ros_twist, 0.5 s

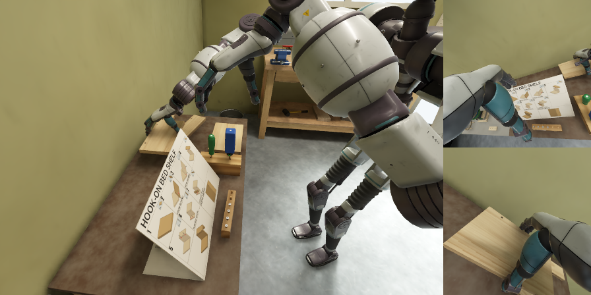R 918 -289 113, 0 -6 -100, 95 -33 2, 119, tips 22 -18 149, 30 137 149, 6 136 152. L 713 124 470, 0 0 -100, -100 0 0, 119, tips 22 14 152, 30 -130 154, 6 -130 154. Base. Camera 854 621 727, -19 -76 -62, -97 23 1

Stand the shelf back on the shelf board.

right_twist: {linear: {x: -0.022, y: 0.001, z: 0.011}, angular: {x: 0.08, y: 0.10, z: -0.02}}
right_gripper: {position: 0.119}
right_thumb: {thumb_x: -0.002, thumb_y: -0.002, thumb_z: 0.000}
right_index: {index_x: 0.000, index_y: 0.000, index_z: 0.000}
right_middle: {middle_x: 0.000, middle_y: 0.000, middle_z: 0.000}
left_twist: {linear: {x: -0.001, y: -0.036, z: -0.015}, angular: {x: -0.04, y: -0.04, z: -0.08}}
left_gripper: {position: 0.113}
left_thumb: {thumb_x: 0.000, thumb_y: -0.013, thumb_z: 0.002}
left_index: {index_x: 0.000, index_y: 0.013, index_z: 0.002}
left_middle: {middle_x: 0.000, middle_y: 0.013, middle_z: 0.000}
cmd_vel: {linear: {x: 0.000, y: 0.000}, angular: {z: 0.000}}
